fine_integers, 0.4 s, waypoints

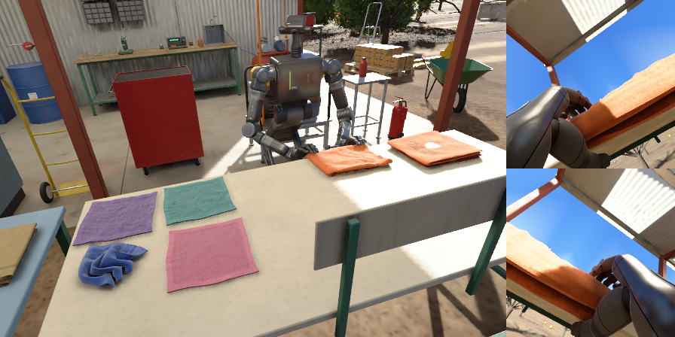R 537 -112 793, 98 10 -17, 17 2 98, 73, tips 15 3 125, 21 91 126, 4 91 125, -13 91 122, -27 89 109. L 538 132 791, 98 -10 -18, -18 2 -98, 73, tips 15 -3 124, 21 -91 126, 4 -91 125, -12 -91 121, -28 -93 108. Base. Camera 1802 -750 1516, -85 21 -48, 27 96 -6
53669,-11198,79282,12804,14217,11933,7290,1504,284,12462,2074,9061,12581,411,9087,12513,-1283,9081,12175,-2686,8910,10913,53761,13159,79124,-12808,14229,-11878,7270,1509,-311,12412,2089,-9079,12560,358,-9081,12500,-1228,-9094,12149,-2772,-9302,10779,0,0,0

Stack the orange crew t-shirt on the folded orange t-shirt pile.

53635,-11234,80580,12803,14214,11919,7294,1547,276,12458,2070,9082,12579,416,9107,12514,-1279,9102,12174,-2766,9242,10783,53695,13156,80433,-12807,14212,-11892,7289,1516,-290,12409,2084,-9099,12558,363,-9101,12501,-1224,-9114,12149,-2770,-9325,10821,33,9,0
